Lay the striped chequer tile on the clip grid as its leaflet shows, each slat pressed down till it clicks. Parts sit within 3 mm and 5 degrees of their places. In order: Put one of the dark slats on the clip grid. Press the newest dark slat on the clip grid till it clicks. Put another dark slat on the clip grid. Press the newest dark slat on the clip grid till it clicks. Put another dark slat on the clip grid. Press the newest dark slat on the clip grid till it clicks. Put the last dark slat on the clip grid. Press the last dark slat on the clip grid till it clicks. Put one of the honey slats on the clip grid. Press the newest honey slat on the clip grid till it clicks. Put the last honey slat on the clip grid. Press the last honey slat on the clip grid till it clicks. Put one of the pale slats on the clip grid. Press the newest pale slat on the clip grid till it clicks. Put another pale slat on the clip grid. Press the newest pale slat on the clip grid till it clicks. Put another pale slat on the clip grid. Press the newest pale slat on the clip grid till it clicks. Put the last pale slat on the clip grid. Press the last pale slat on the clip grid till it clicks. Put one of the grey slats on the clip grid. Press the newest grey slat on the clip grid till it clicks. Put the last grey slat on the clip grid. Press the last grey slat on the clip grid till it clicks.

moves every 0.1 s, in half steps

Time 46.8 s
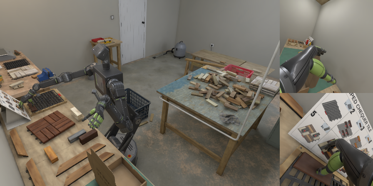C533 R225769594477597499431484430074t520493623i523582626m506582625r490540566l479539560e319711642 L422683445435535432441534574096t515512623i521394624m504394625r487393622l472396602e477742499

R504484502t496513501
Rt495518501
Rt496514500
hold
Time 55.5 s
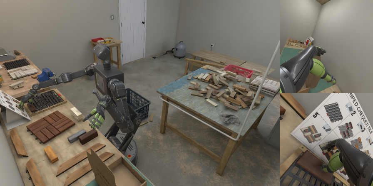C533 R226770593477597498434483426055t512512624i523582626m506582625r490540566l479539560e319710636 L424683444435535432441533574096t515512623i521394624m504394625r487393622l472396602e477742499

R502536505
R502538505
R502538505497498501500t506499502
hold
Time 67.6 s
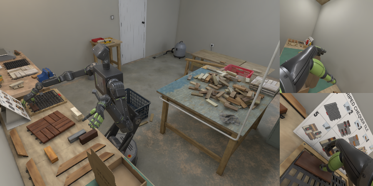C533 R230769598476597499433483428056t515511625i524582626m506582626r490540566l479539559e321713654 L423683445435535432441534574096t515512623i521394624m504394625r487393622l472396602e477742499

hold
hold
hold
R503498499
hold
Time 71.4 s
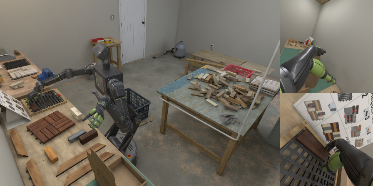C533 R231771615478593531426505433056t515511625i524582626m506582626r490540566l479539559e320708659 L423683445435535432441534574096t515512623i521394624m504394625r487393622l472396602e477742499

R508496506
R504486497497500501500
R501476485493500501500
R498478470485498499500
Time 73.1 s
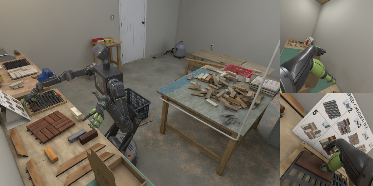C533 R230770598477597499430482431056t515511625i524582626m506582626r490540566l479539559e321712655 L423683445435535432441534574096t515512623i521394624m504394625r487393622l472396602e477742499

R501524498
R504522502m500500499
R503526504t501502500
R501530503t502501500
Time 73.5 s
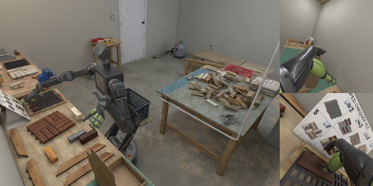C533 R230771598477597499430483431056t512511624i524582626m506582625r490540566l479539559e321713652 L424683444435535432441534574096t515512623i521394624m504394625r487393622l472396602e477742499

R500532504t503501500
R500534504t504502501
R500534504t504502501
R500536504t505502501
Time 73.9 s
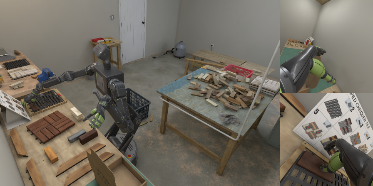C533 R230771598477597500430483431056t513511624i524582626m506582625r490540566l479539559e321713651 L424683445435535432441533574096t515512623i521394624m504394625r487393622l472396602e477742499

hold
hold
R508494497500500500500t506499502i500502500m500502501
R522456489500498500500
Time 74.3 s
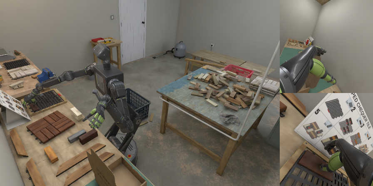C533 R231770597479598501429485431057t517511625i524583626m506583626r490540566l479539559e320712652 L423683445435535432441534574096t515512623i521394624m504394625r487393622l472396602e477742499

R550440467498492504500t503497501m500502500
R587452452500486504500t498499499
R611474440500480504500t497499499
R617488434503476504500
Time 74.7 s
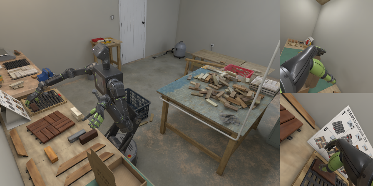C533 R249762586475597498438483423060t516510625i524584626m506585625r490540566l479539559e322710665 L423683445435535432441534573096t515512623i521394624m504394625r487393622l472396602e477742499

R619498430504472502500
R616500431504468502500e502502505
R616500431504466502500
R618498432505464503500
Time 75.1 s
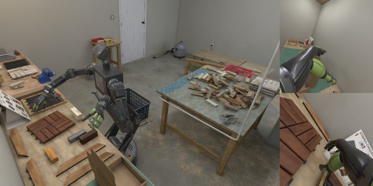C533 R274762571474596495459485410060t516509624i524584626m506585625r490540566l479539559e323711667 L423683444435535432441534574096t515512623i521394624m504394625r487393622l472396602e477742499

R618498432505462503500
R616498431505462503500
R615500433505460503500
R617500434504460505500e492506458
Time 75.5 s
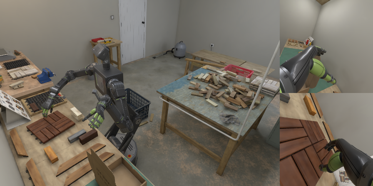C533 R300762556473596492487488402060t516509624i524584626m506585625r490540566l479539559e323714661 L423683444435535432441534574096t515512623i521394624m504394625r487393622l472396602e477742499

R615498433504460505500
R615498433505458503500
R615500433505460503500
R615498433503460504500
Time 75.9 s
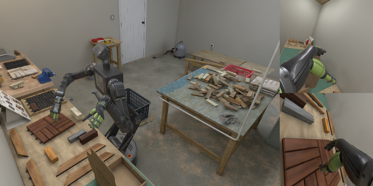C533 R324762541473595487517491402060t516509624i524584626m506585625r490540566l479539559e321716648 L423683444435535432441534574096t515512623i521394624m504394625r487393622l472396602e477742499

R615496433503460504500
R615498433505462503500
R614498435505464503500e512502405
R614498435503464504500e518496404
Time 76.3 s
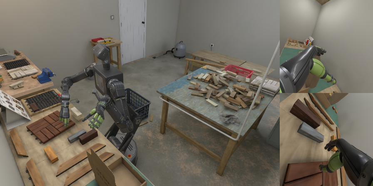C533 R349761526475595483544496411060t516509624i524584626m506585625r490540566l479539559e323718629 L423683444435535432441534574096t515512623i521394624m504394625r487393622l472396602e477742499

R614498435503466504500
R614498435504470502500
R614498435504472502500
R613498436501474503500
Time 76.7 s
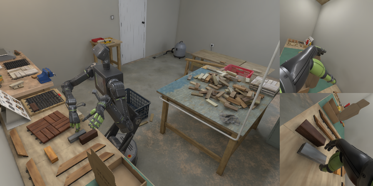C533 R374761511477595480564499423060t516509624i524584626m506585625r490540566l479539559e331717607 L423683444435535432441534574096t515512623i521394624m504394625r487393622l472396602e477742499

R604500441501480503500
R589504449502486501500
R560508466500492500500
R535512484
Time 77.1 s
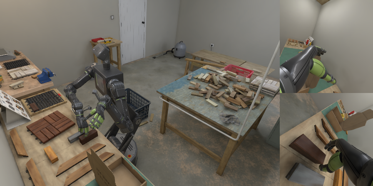C533 R391763501478595479570501429060t516509624i524584626m506585625r490540566l479539559e342717592 L423683444435535432441534574096t515512623i521394624m504394625r487393622l472396602e477741499

R513510496
hold
R501498503
hold
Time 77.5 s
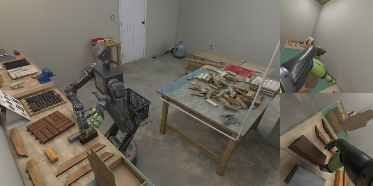C533 R392764500478595479570500429060t516509624i524584626m506585625r490540566l479539559e344718591 L423683444435535432441534574096t515512623i521394624m504394625r487393622l472396602e477741499

hold
hold
R500498504
hold
R498498504
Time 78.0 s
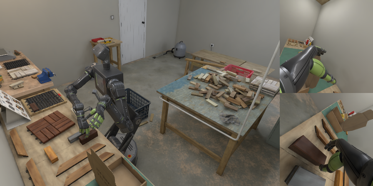C533 R392764500478595479570500429060t516509624i524584626m506585625r490540566l479539559e344718591 L423683444435535432441534574096t515512623i521394624m504394625r487393622l472396602e477741499

hold
hold
hold
R511504514
R520514526t499501500i500501500
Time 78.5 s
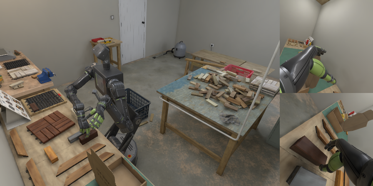C533 R393765502478595479570500429060t515509624i524584626m506585625r490540566l479539559e344719591 L423683444435535432441534574096t515512623i521394624m504394625r487393622l472396602e477741499

R527520532t500506500i500498500m500497500
R527522532498502499500t500504500i500496500m500496500e502516510
R521522524t500508499m500496499
R512520513t501520497i499490499m500490498r500500497l500500498
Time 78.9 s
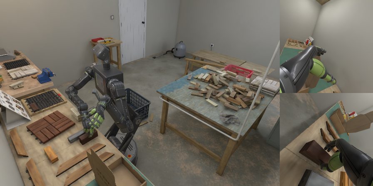C533 R398770507478595478570499428048t515517624i524580626m506580625r490540565l479539559e344723594 L423683444435535432441534574096t515512623i521394624m504394625r487393622l472396602e477741499

R504512506t500499500i500499499m500499500r500500501l500500501
Rt500493501i500502500
Rt500492501m500502501r500500502
Rt500503500i500496500m500496500
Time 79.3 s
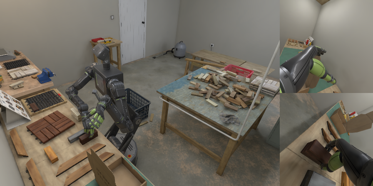C533 R398771507478595478570500428052t515513625i523580626m506580625r490540566l478539560e344724594 L423683444435535432441534574096t515512623i521394624m504394625r487393622l472396602e477741499

hold
Ri500495500m500495500
Rt500501500i501500500m499500500
Rt501517497i500493499m500493498r500500498l501500498
Rt503533491i498484497m500485496r500500497l501500497
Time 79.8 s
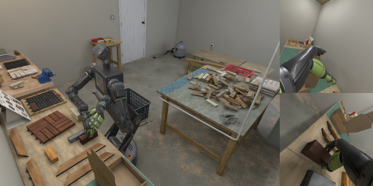C533 R398771507478595478570500428043t515518624i524576625m506576625r490540566l479539560e344724594 L423683444435535432441534574096t515512623i521394624m504394625r487393622l472396602e477741499

Rt504543484i498478495m499479493r500500497
Rt503539486i498479495m499480493r500500497l501500497
Rt503537487i498479495r500500497
Rt503533490i498481496m500482495r500500497l500500498
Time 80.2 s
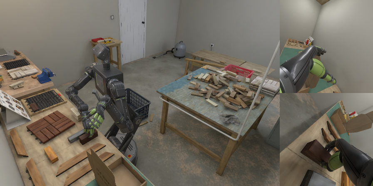C533 R398771507478595478570500428041t515520624i524576625m506576625r490540562l479539556e344724594 L423683444435535432441534574096t515512623i521394624m504394625r487393622l472396602e477741499

Rt502528492i498484497m500485496r500500497l500500498
R499494502t501522495i499488498m500489497l500500498
R491476504t501517497i499491499m500491498r500501497l500501498
R477458511t501514497i499492499m500492498l500501498
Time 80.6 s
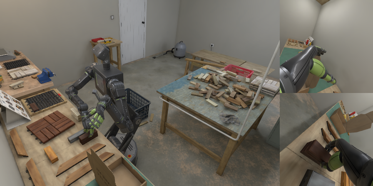C533 R397770507478595478570500428042t515519625i524575625m507576625r490540558l479540553e343723595 L423683444435535432441534574096t515512623i521394624m504394625r487393622l472396602e477741499

R441460524499508502500t501513498i499493499m499493499
R406472535499516502500t501515497m499493498r499501499l500501499
R383486544500522500500t501520496i499490498m499490497
R377492547500524500500t501522495i499489498m500489497r500501499l500501499
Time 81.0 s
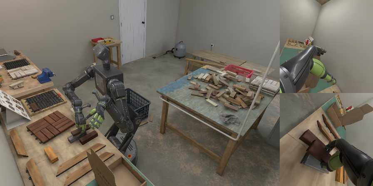C533 R379764514476595480562500422042t515518624i523575626m506575625r490541557l478541552e333719605 L423683444435535432441534574096t515512623i521394624m504394625r487393622l472396602e477741499

R376496549500528500500t502524495i499488498m500489497r500502499
R378496550500532500500t502524494
R379498553500534500500
R380498555500536500500e472484573
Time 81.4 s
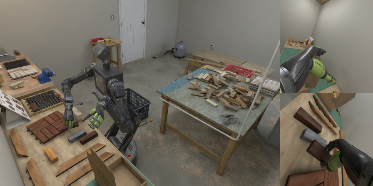C533 R352764525472595486543499410041t515519624i523575626m506575625r490543556l478542551e325718623 L423683444435535432441534574096t515512623i521394624m504394625r487393622l472396602e477742499

R382498559500536500500t501523495e478486574
R384496564500538500500e485492573
R386498570500540500500e491494571
R389498573499542502500e492490572
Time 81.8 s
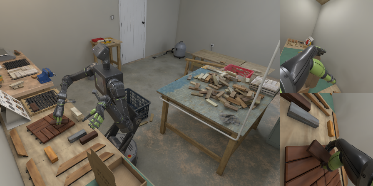C533 R326764538470595495515499401041t515519624i523575626m506575625r490543556l478542551e321716639 L423683444435535432441534574096t515512623i521394624m504394625r487393622l472396602e477742499

R391498577499542502500t501521495i499489498m500490497
R395498583502542501500
R399498588502540501500
R402496591499540502500
